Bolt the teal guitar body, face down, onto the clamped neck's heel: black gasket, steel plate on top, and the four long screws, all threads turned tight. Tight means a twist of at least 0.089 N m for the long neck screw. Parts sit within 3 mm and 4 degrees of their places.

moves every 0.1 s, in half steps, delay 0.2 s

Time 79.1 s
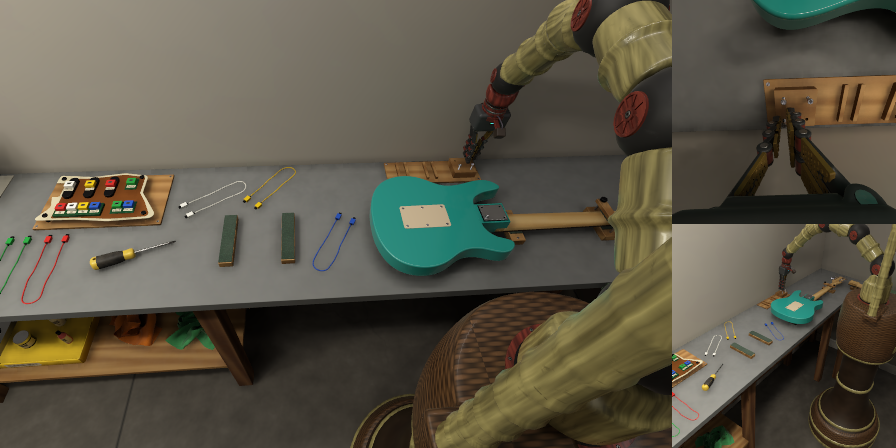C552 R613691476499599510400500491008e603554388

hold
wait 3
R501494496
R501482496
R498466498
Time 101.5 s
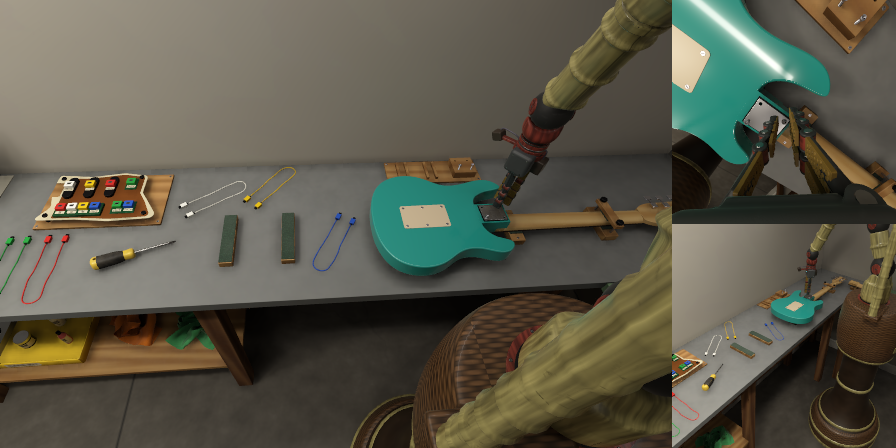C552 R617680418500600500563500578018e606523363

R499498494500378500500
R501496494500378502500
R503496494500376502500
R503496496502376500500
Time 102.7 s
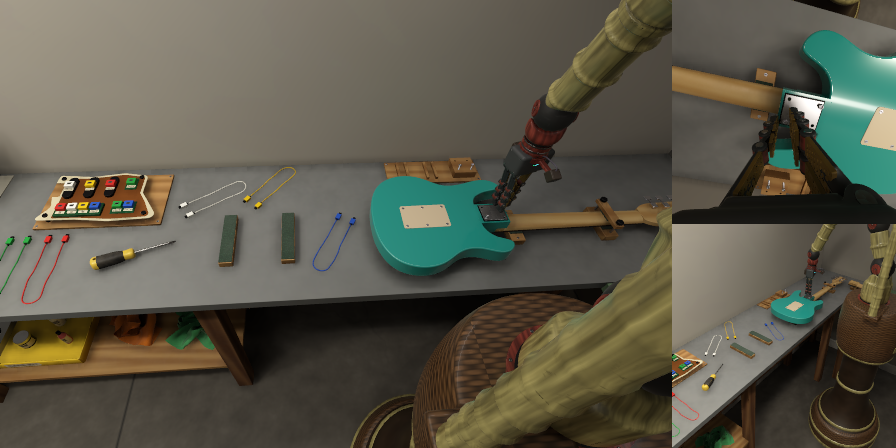C552 R619680417500600500410500457018e607523362

R500498500502378500500
R500498500500378500500
R500498502500376500500
R499498504500376500500
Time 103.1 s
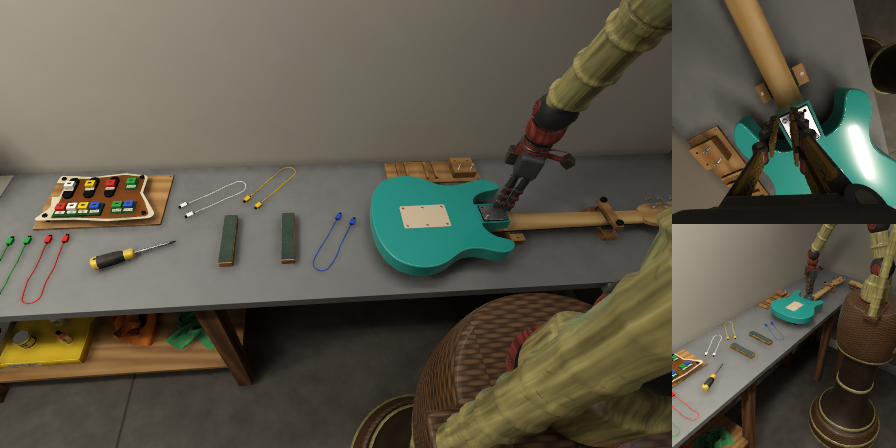C552 R619680418500600500478500403018e607523362

R500500502500378500500
R499502504500378500500
R497502504502386500482
R498500502502428500500
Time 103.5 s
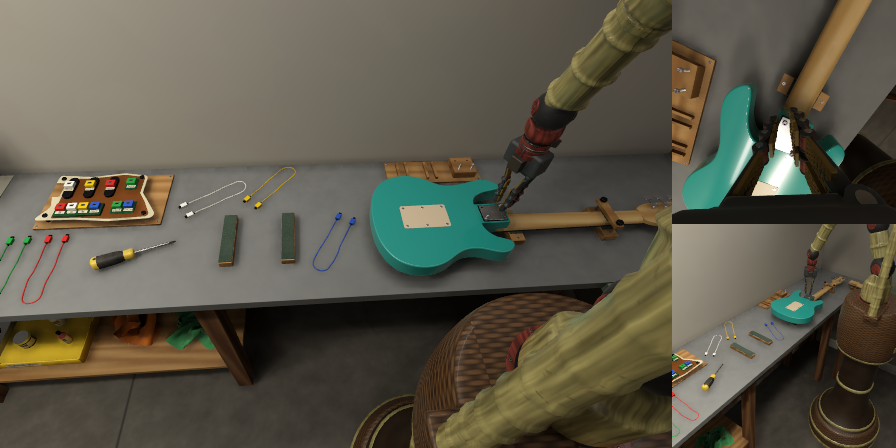C552 R619681419500600500563500422018e607524363

R498498498500474500500
R498496498500496500500
hold
hold
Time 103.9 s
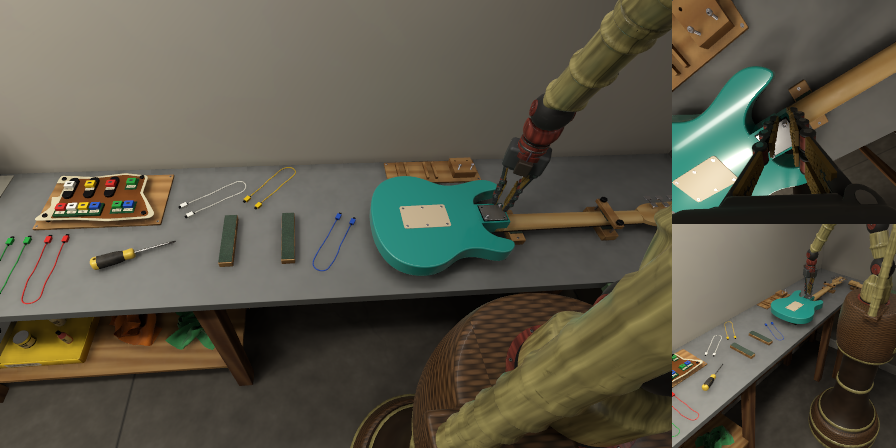C552 R619682419500600500590500456018e607524364

hold
hold
hold
hold
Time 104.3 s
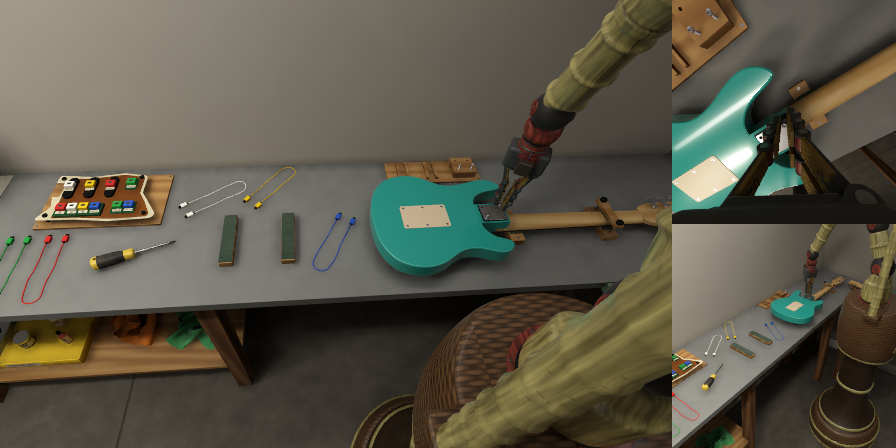C552 R619681419500600500590500456008e607524364

hold
hold
R500496498500550500500
R503498496500600500500
R503498494500622500500
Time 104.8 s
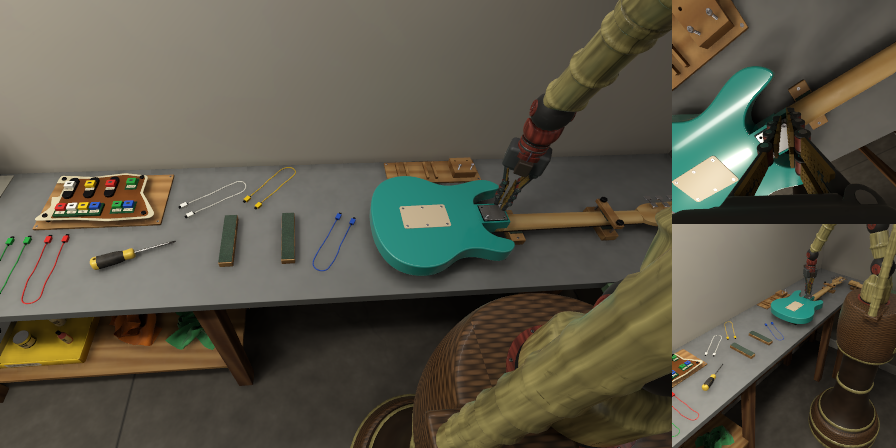C552 R619681419500600500590500456008e607524364

R501498494500624500500
R501498494500624500500
R499498494500624500500
R497498493500624500500
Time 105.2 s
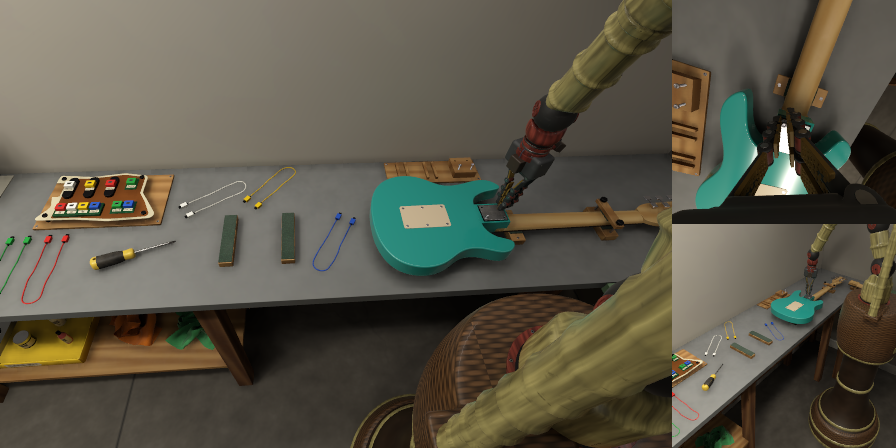C552 R620682418500600500531500405008e607524363

R497498493500624500500
R495498495500624500500
R494498497500624500500
R494498497500624500500
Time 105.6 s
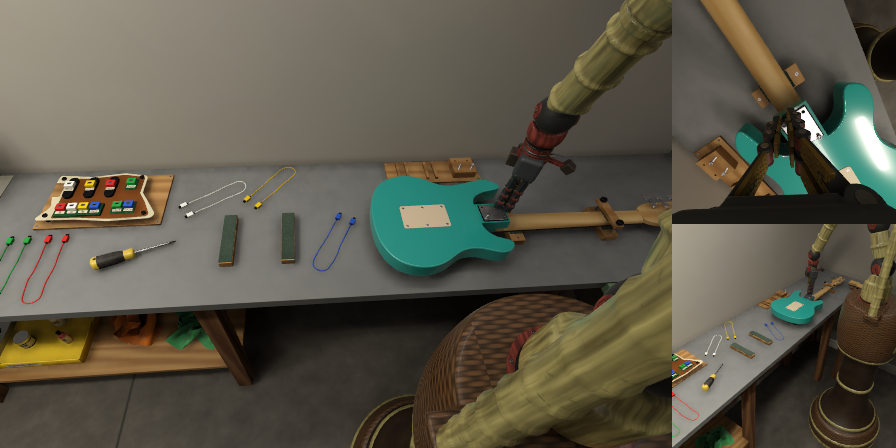C552 R620682417500600500455500411008e608524363

R494498499500624500500
R494498501500624500500
R494498501500624500500
R493498503502624500500
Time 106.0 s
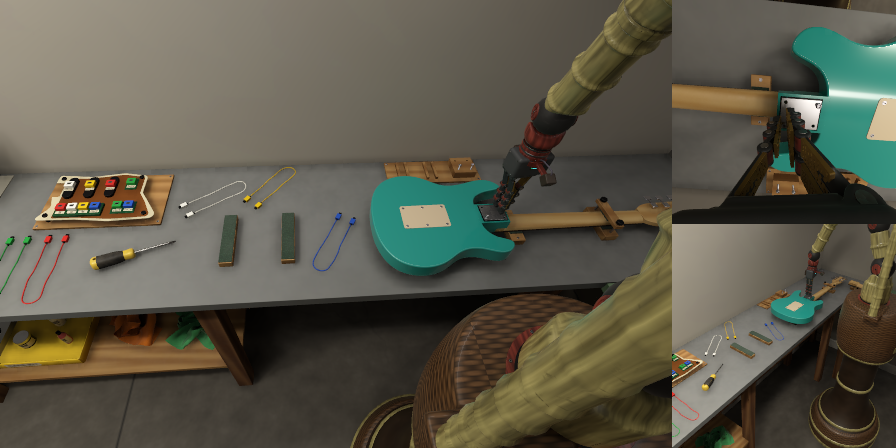C552 R618682416500600500400500491008e607523362

R495498503502624500500
R497498506502624500500
R497498506500624500500
R499498506500624500500
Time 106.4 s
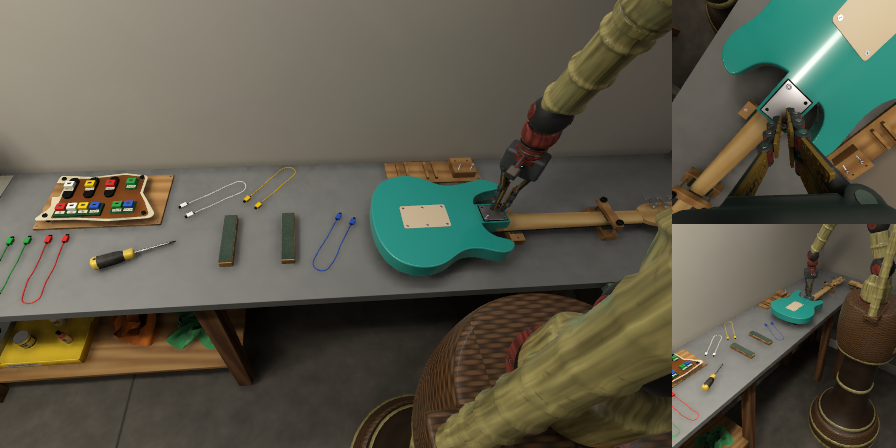C552 R617682416500600500431500572008e606523363

R501498506502622500500
R501498504502622498500
R503498505500622498500
R503498505500622498500
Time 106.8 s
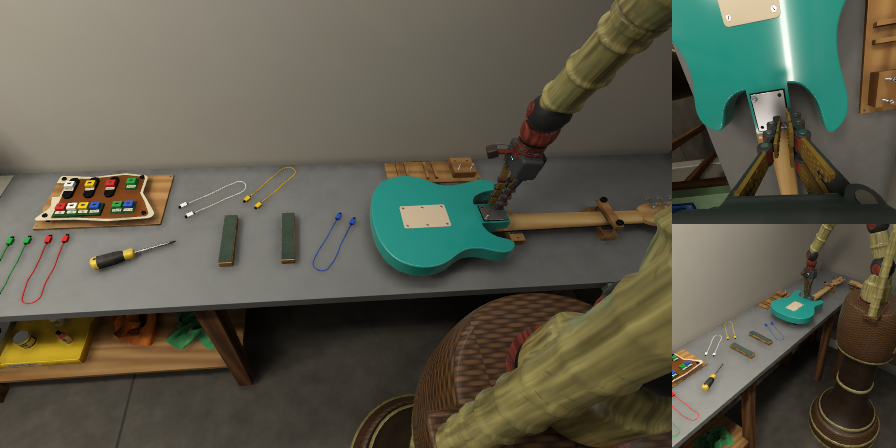C552 R616682418499600500514500599008e606524363

R506496503500622500500
R506496501500622500500
R506496501500614498510
R502496498500572498509
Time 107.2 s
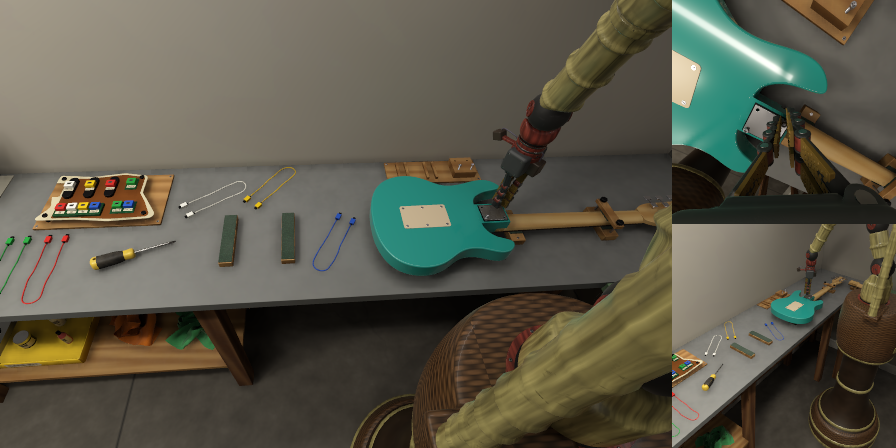C552 R617682419500600500586501551008e606524364

R500496498500528498500
hold
hold
R498498498
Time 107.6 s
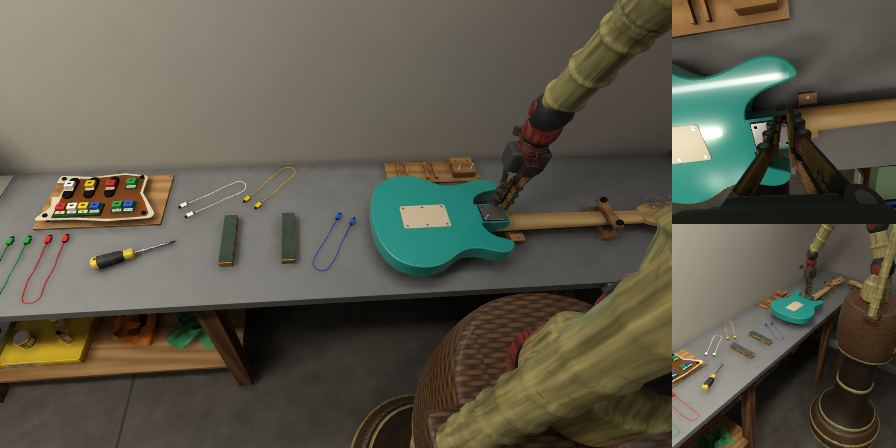C552 R618682420500600500600500498011e607524364

R498496498500492500500
R499490494500450500500
R498486491502404500500
R496488491502382500500
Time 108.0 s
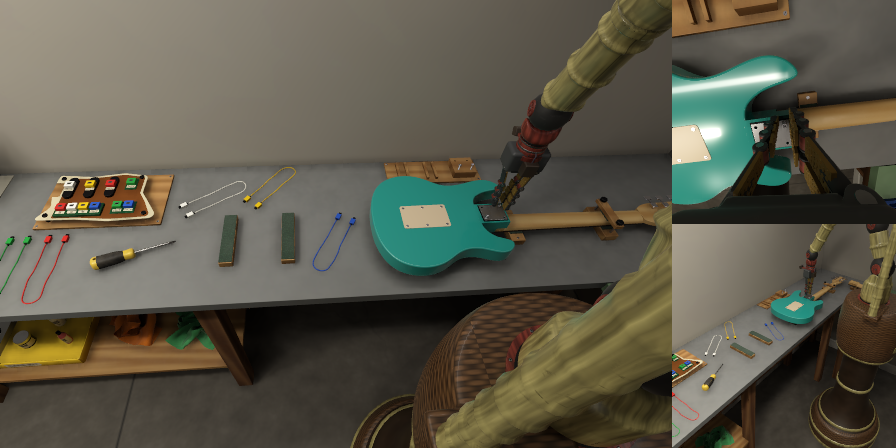C552 R618682420500600500600500500017e606524364

R495494493500378500500
R497498495498378500500
R499498496500378500500
R501496494500378502500
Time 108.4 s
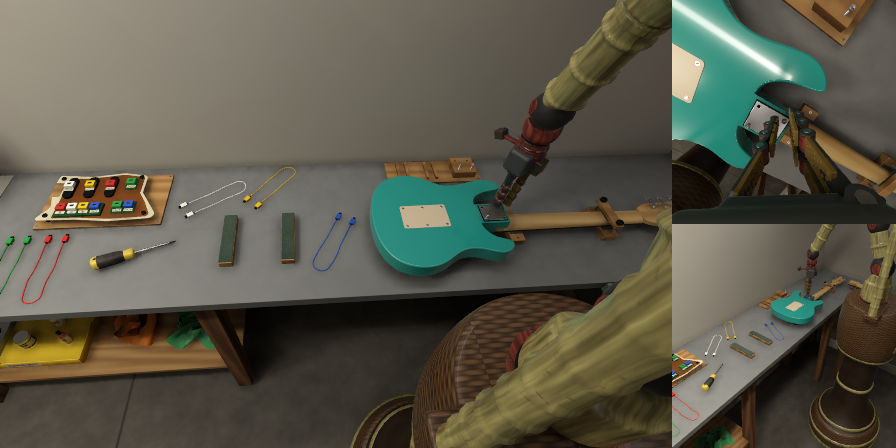C552 R617680418500600501578499562017e606523362

R502496492500378502500
R501496494500378500500
R501498494500378500500
R501496496500376500500
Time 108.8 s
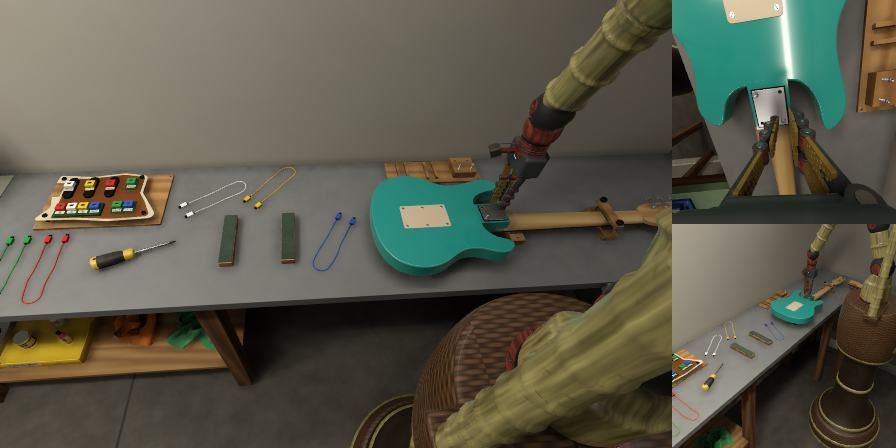C552 R617680418500600500500500600017e606523362

R503496496500378500500
R503496496500378500500
R503498496500378500500
R504498499502378500500
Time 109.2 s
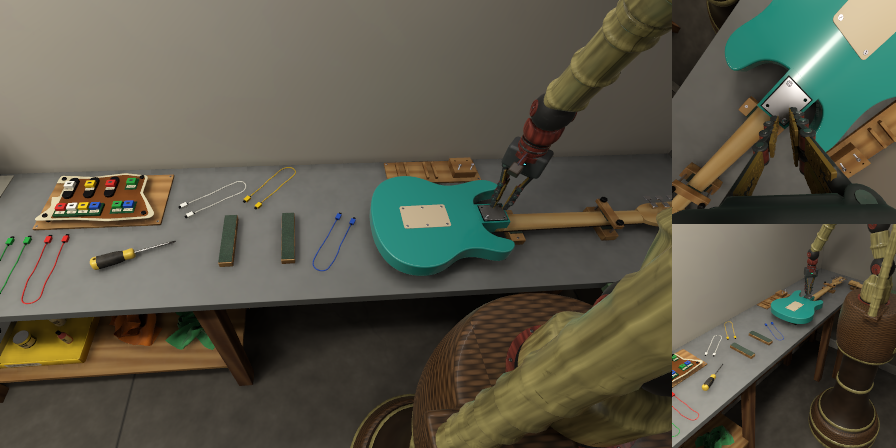C552 R618680417500600500415500553017e606523362

R504496501500378502500
R502496500500378500500
R502496500500376500500
R500498500500376500500
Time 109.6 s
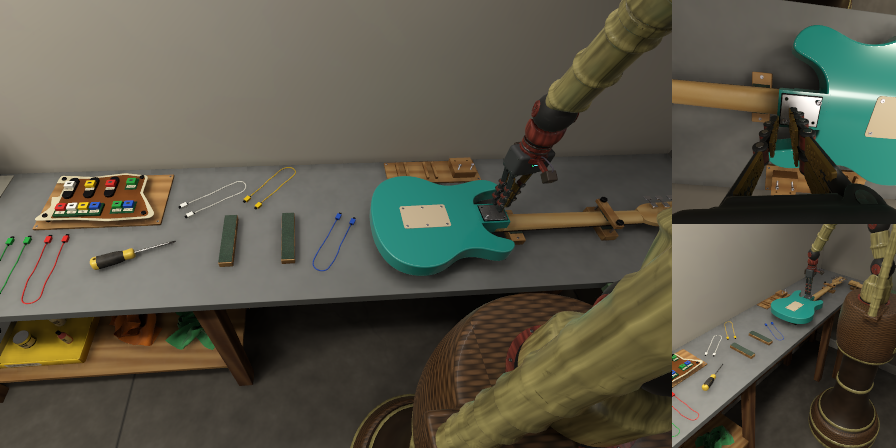C552 R619680417500600500406500467017e607523362

R502496502502378500500
R500498500500378500500
R500498500500378500500
R500500502500378500500
